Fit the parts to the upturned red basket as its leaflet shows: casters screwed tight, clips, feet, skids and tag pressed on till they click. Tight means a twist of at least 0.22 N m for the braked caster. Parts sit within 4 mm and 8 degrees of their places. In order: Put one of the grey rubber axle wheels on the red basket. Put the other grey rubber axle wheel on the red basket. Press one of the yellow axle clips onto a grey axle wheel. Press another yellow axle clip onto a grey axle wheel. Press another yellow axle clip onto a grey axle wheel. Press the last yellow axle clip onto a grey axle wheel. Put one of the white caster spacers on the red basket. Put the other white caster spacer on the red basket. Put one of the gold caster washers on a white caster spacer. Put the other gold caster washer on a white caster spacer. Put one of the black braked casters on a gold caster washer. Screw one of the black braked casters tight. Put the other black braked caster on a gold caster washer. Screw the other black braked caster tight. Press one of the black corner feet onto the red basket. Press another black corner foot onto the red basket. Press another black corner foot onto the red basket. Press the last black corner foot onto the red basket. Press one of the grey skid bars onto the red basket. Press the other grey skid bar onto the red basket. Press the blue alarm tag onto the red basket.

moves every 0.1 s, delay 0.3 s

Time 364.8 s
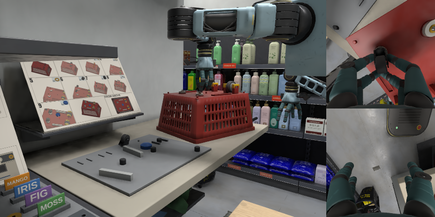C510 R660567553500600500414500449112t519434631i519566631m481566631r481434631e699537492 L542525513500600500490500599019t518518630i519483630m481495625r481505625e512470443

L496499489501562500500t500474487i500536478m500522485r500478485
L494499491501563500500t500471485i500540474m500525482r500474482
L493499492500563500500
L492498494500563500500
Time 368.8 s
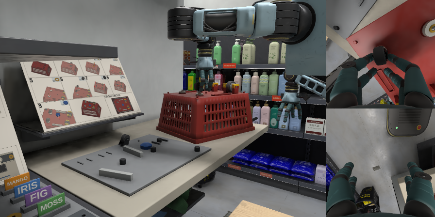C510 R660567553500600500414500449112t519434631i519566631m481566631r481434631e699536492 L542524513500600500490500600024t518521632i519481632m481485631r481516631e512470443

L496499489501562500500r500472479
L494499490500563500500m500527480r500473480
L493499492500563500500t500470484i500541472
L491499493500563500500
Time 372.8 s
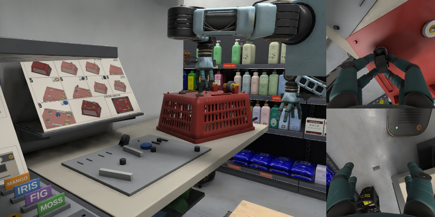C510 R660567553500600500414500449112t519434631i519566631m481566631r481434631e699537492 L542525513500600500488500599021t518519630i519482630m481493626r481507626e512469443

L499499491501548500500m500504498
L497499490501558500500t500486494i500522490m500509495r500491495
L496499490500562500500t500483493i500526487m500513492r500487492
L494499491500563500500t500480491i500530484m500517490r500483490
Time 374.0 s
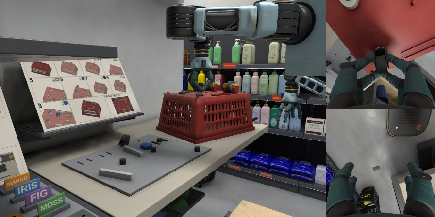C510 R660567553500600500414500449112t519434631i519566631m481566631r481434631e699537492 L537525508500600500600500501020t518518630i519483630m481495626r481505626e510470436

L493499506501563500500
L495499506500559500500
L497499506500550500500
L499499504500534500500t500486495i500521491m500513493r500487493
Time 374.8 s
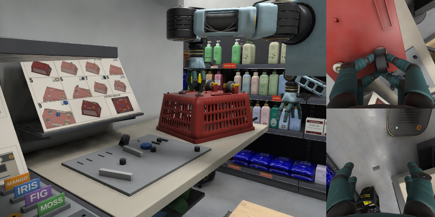C510 R660567553500600500414500449112t519434631i519566631m481566631r481434631e699537492 L532525512500600500519500402020t518518630i519482630m481495626r481505626e511471438

L505499491500444500500t500516501i500484500m500478504r500521504
L507499491500436500500t500511501i500488500m500478504r500521504
Re500501501 L509499493500433500500m500484503r500516503e500498497
L510500494500431500500i500498500e500498498
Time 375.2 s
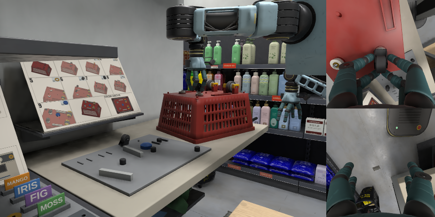C510 R660567553500600500414500449112t519434631i519566631m481566631r481434631e699536492 L532525511500600500540500408029t518523630i519478630m481490627r481510627e511470437

L512500496500431500500m500495501r500505501e500499501
L512500498499431500500e501498505
L512499501499432500500m500498500
L511499503500431500500r500501500
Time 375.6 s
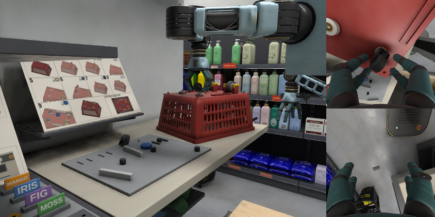C510 R660567553500600500414500449112t519434631i519566631m481566631r481434631e699536492 L535525508500600500593500464052t518534631i519467630m481469631r481531631e510470435

L510499505500431500500
L508499507500431500500
L506499508500431500500
L504500509500435500500t500488500i500511501m500512500r500488500
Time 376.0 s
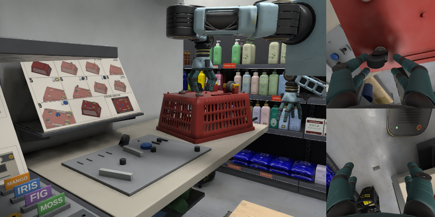C510 R660567553500600500414500449112t519434631i519566631m481566631r481434631e699537492 L539525508500600500589500546052t518534631i519466631m481466631r481533631e511470437

L503500508500443500500
L502500506500458500500t501488500i500512500m500512500r500488500e502497507
L501499502500478500500t501488500i500512500m500512500r500487500
L501499500t500497500i500505499m500505499r500494499
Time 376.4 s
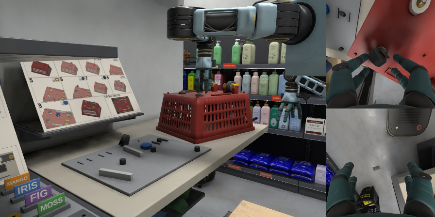C510 R660567553500600500414500449112t519434631i519566631m481566631r481434631e699537492 L541525511500600500526500596049t518532631i519468631m481467631r481532631e511470441

L501499500500497500500t500488496i500518493m500518493r500481493
L501500498500504500500t500479489i500532482m500531483r500469482
L500499496500516500500t500472484i500541473m500537475r500463474
L500499493500534500500t500473485i500539475m500526482r500474481
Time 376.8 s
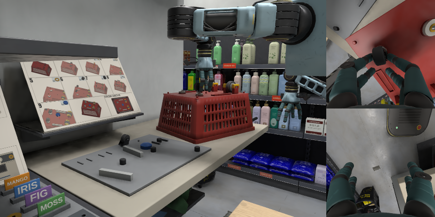C510 R660567553500600500414500449112t519434631i519566631m481566631r481434631e699537492 L541525513500600500490500600024t519520632i519480631m481481631r481518631e512469442

L499498491501549500500t500471486i500541474m500527482r500474482
L497498490501560500500t500472486m500526482
L495498490501564500500
L494499491501566501500r500474481
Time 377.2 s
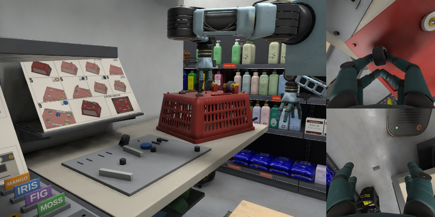C510 R660567553500600500414500449112t519434631i519566631m481566631r481434631e699537492 L541525512501600500507500600019t519518630i519482630m481495625r481504625e511470442

L493499492501566501500e500499491
L491499494500566500500e499497492
L491498496500566500500
L490498498500566500500
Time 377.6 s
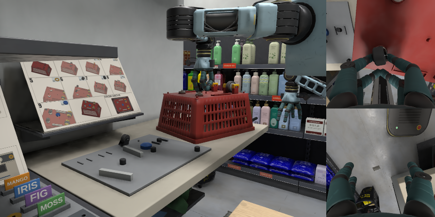C510 R660567553500600500414500449112t519434631i519566631m481566631r481434631e699537492 L540525509500600500573500569019t519518630i519482630m481495626r481505626e511471438

L490499500501566500500
L491499502501562500500
L493499503500557500500
L495499504500549500500
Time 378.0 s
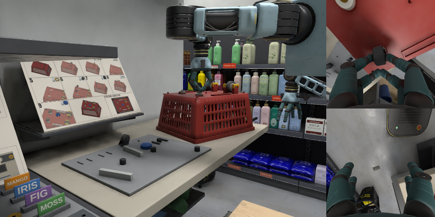C510 R660567553500600500414500449112t519434631i519566631m481566631r481434631e699537492 L536525508500600500600500496019t519518630i519482630m481495626r481505626e510470436

L496498504500542500500e501498504
L498498504500535500500e501498503
L499499503500529500500e501498504
L499499503500525500500
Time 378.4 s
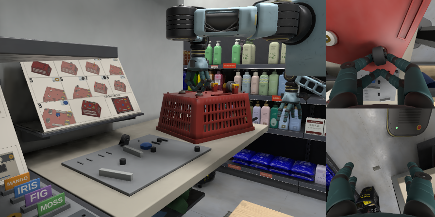C510 R660567553500600500414500449112t519434631i519566631m481566631r481434631e699537492 L533525509500600500573500432019t519518630i519482630m481495626r481505626e510471436

L500499503500522500500
L500499502500518500500
L501499501500512500500
L501499500500508500500
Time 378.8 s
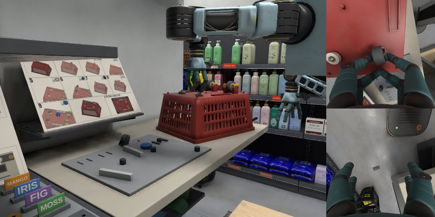C510 R660567553500600500414500449112t519434631i519566631m481566631r481434631e699536492 L532525510500600500543500410020t520518630i519482630m481495626r481505626e511470437

L501499500500506500500
L501499500500506499500
L501499500500506499500
L501499500500506500500
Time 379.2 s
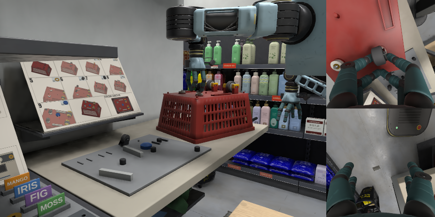C510 R660567553500600500414500449112t519434631i519566631m481566631r481434631e699536492 L532525511500600500528500404020t520518630i519482630m481495626r481505626e511470438

L502498500500505500500i501541473
L502498500500505500500
L502499500500505500500
L502499500500505500500i501541473
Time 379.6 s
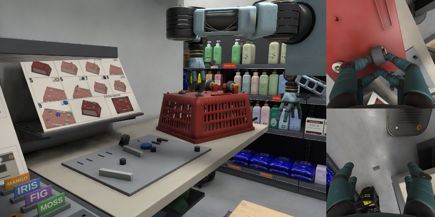C510 R660567553500600500414500449112t519434631i519566631m481566631r481434631e699536492 L532525511500600500523500403020t520518630i519482630m481495626r481505626e511470438

L502499500500505500500i501541473
Li502541473
Li502541473
Li502541473
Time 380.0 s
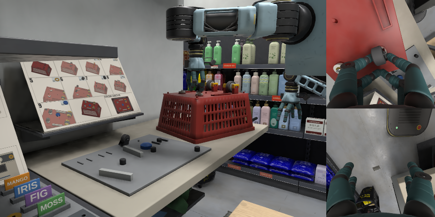C510 R660567553500600500414500449112t519434631i519566631m481566631r481434631e699536492 L532525512500600500519500402020t520518630i519482630m481495626r481505626e511470438

Li502541473
Li502541473
Li502541473
Lt499485494i501524490m500514492r500486492
Lt501500500i500499500m500501500r500501500
Lt500502500i500498500m500498500r500502500
Lt500504500i500496500m500496500r500504500
Lt499509500i500492500m500487502r500513502
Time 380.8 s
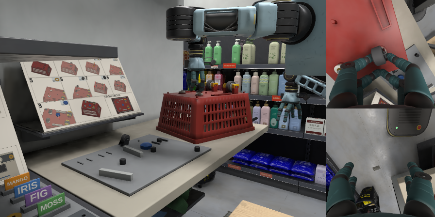C510 R660567553500600500414500449112t519434631i519566631m481566631r481434631e699536492 L532525512500600500518500402020t520518630i519482630m481495626r481505626e511470438

Lt499511500i500491500m500484503r500516503
L500499499t498506501m500484504r500516504
Lt498501501i500498500m500489503r500511503
Lm500493502r500507502
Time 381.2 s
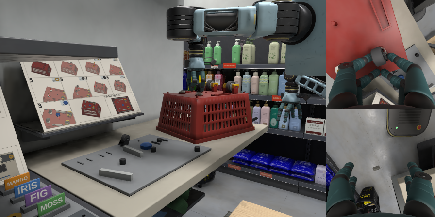C510 R660567553500600500414500449112t519434631i519566631m481566631r481434631e699536492 L532525512500600500516500401030t521523630i519477631m481490627r481510627e511470438

Lm500496501r500504501
L501496499r500503500
L501490499m500498500r500502500
L501482499
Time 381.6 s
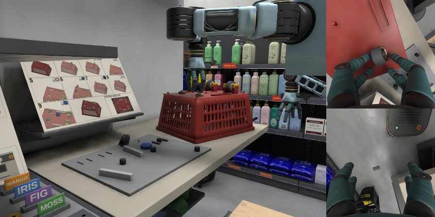C510 R660567553500600500414500449112t519434631i519566631m481566631r481434631e699536492 L532525512500600500516500401041t519528631i519471631m481475631r481525631e511470438

L501475499
L496476497500498500500t500497499i500503499m500504499r500496499
L488483492500495500500t500493498i500509498m500509498r500491498
L479494487499487500500t500497500i500503500m500503500r500497500
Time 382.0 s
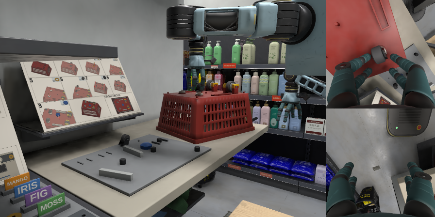C510 R660567553500600500414500449112t519434631i519566631m481566631r481434631e699536492 L532522512500600500516500401040t518528631i519472631m481472631r481528631e511470438

L473503484497476499500t500501501i500499501m500499501r500502501
L470508482496466499500r500504501
L470511482496461498500m500497501
L471512482497459498500t500501500e500500484
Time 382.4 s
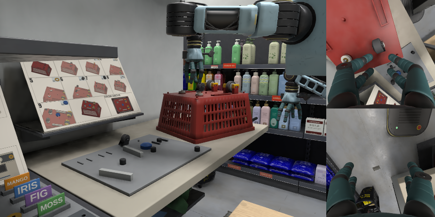C510 R660567553500600500414500449112t519434631i519566631m481566631r481434631e699536492 L528516510500600500522500402030t518523630i519477630m481477630r481522630e510468435

L473511483497458498500
L474510484497457498500
L475510484497457497500
L476510485498458497500
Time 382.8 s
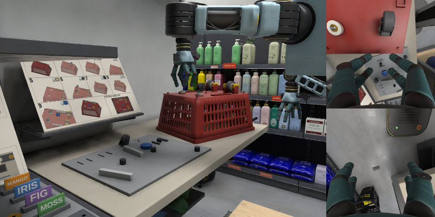C510 R660567553500600500414500449112t519434631i519566631m481566631r481434631e699536492 L518520504504600496561495421037t518526631i519474631m481474631r481526631e510469430

L476510485499458497500
L477509486499458497500
L478509486500457496500
L479509485500457496500
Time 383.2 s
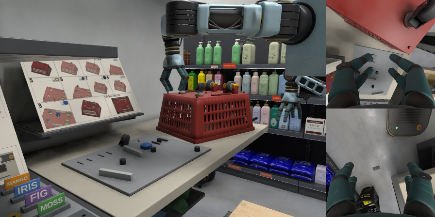C510 R660567553500600500414500449112t519434631i519566631m481566631r481434631e699537492 L509523499510599496592490463037t518526631i519473631m481474631r481526631e510470424

L479509486501458497500
L479510486501458497500
L480510486502458497500
L481511486502458497500
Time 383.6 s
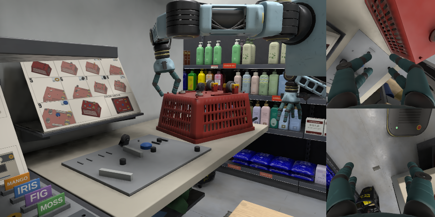C510 R660567553500600500414500449112t519434631i519566631m481566631r481434631e699537492 L500527494515599502598485514037t518526631i519473631m481474631r481526631e510471418

L481513487502458497500
L482514487503458498500
L482515488503457498500
L482515488504457499500
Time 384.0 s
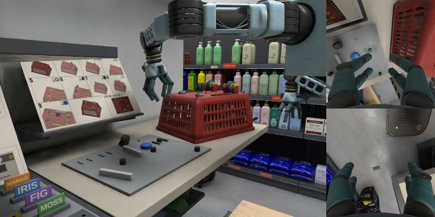C510 R660567553500600500414500449112t519434631i519566631m481566631r481434631e699537492 L493531490516598512577480560037t518526631i519473631m481474631r481526631e512472411

L482516488504458499500
L481516488504458500500
L481517488504458500500
L480518488504457501500
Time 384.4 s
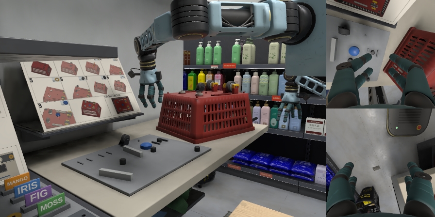C510 R660567553500600500414500449112t519434631i519566631m481566631r481434631e699537492 L486536486510597522537476590037t518526631i519473631m481474631r481526631e513473405

L480518487504457501500
L478520487503457502500
L477521487503458502500
L477522487503461502500
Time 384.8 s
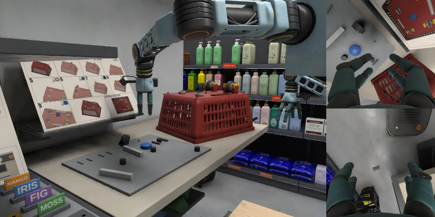C510 R660567553500600500414500449112t519434631i519566631m481566631r481434631e699537492 L478543482497596529488471595037t518526631i519473631m481474631r481526631e515473400

L478522488503466503500
L481521489502474502500
L486519491501485502500
L491513494
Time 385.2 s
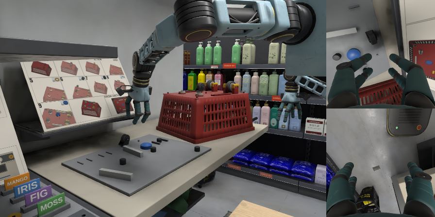C510 R660567553500600500414500449112t519434631i519566631m481566631r481434631e699537492 L469550477481595527443467576037t518526631i519473631m481474631r481526631e516474399

hold
hold
hold
hold
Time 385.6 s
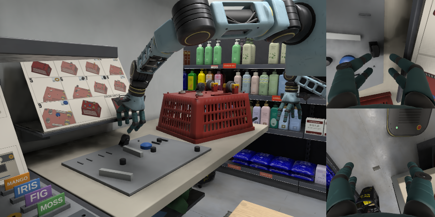C510 R660567553500600500414500449112t519434631i519566631m481566631r481434631e699537492 L463557474474594523428465560037t518526631i519473631m481474631r481526631e515475401

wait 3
L502498500
hold
hold
L501499500
hold
L501500500
L502505499500499500500
L502511497
L502517496499499500500
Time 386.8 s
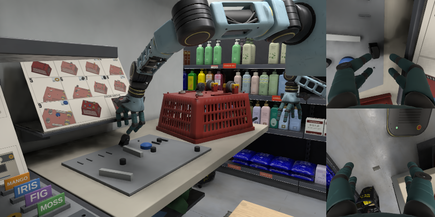C510 R660567553500600500414500449112t519434631i519566631m481566631r481434631e699537492 L463558474473594523428465560037t518526631i519473631m481474631r481526631e515475402

L502520495499499500500
L501520497
L501519498
L501517499
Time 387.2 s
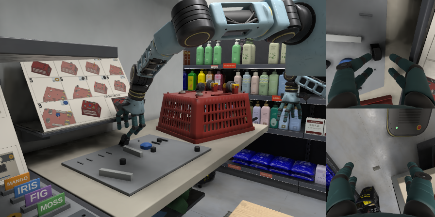C510 R660567553500600500414500449112t519434631i519566631m481566631r481434631e699537492 L463561473473594523428465559037t518526631i519473631m481474631r481526631e515476402

L502514500
hold
L502503499
hold
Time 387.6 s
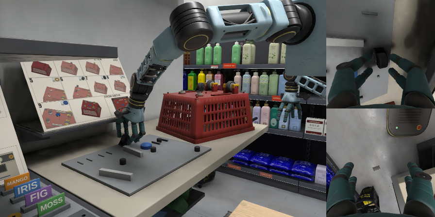C510 R660567553500600500414500449112t519434631i519566631m481566631r481434631e699537492 L463568473473594522427465559037t518526631i519473631m481474631r481526631e514478405

Lt500493500i500506500m500506500r500494500
Lt500487500i500512500m500512500r500488500
Lm500512500
Lt500497499i500503499m500503499r500497499
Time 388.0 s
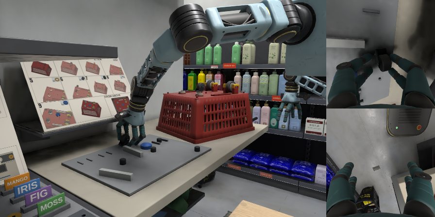C510 R660567553500600500414500449112t519434631i519566631m481566631r481434631e699537492 L463571473473594522427465559036t518526631i519474631m481474631r481526631e514479406

Lt500488494i500515493m500514493r500487494
Lt500477488i500530483m500527483r500473484
Lt500471484i500538475m500535476r500465477
Li500536476m500525482r500475482
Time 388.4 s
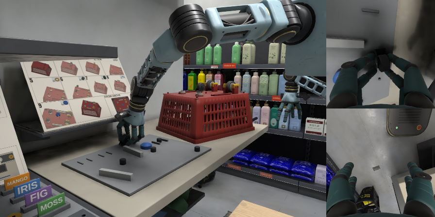C510 R660567553500600500414500449112t519434631i519566631m481566631r481434631e699537492 L463570473473594522427465559024t518521633i519481632m481484631r481516631e514479406

Lt500470485i500539475m500525483r500474483
hold
hold
L501494500
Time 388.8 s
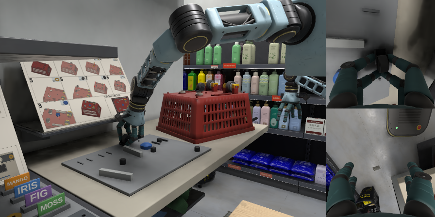C510 R660567553500600500414500449112t519434631i519566631m481566631r481434631e699537492 L463571473473594522427465559019t518519630i519483630m481496625r481506625e514479406

L502487500
L504478503t500472486i500540474r500475482
L509472507500498500500i500542472
L519467518499494499500
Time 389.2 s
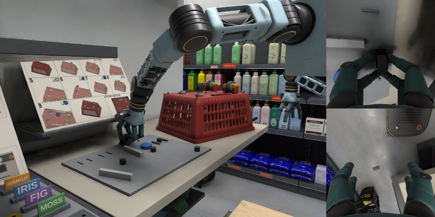C510 R660567553500600500414500449112t519434631i519566631m481566631r481434631e699537492 L463570473473594522427465559019t518517630i519482630m481496625r481505626e514479406

L528463528499489499500
L536459537499484498500
L541456542499479498500
L543454546498476498500
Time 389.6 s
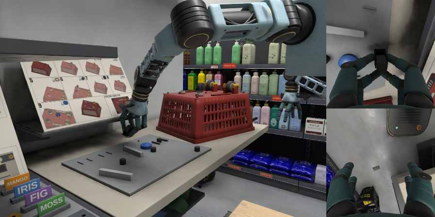C510 R660567553500600500414500449112t519434631i519566631m481566631r481434631e699537492 L467560476473594520425466556019t518517630i519482631m481496625r481505626e514477403

L542453547498474497500e490500542
L539452550498472497500e490496554
L537452551499471497500e493494561
L534457550499473497500
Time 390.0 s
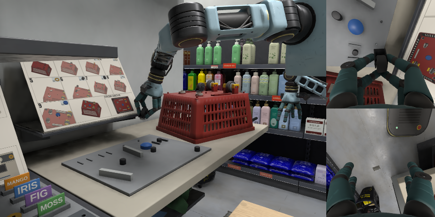C510 R660567553500600500414500449112t519434631i519566631m481566631r481434631e699537492 L481545491471595512412468536019t518517630i519482631m481496625r481505626e512476409

L534462549500474497500
L535468550500475497500
L537471554500475497500t500474487i500542470
L540473557500476497500
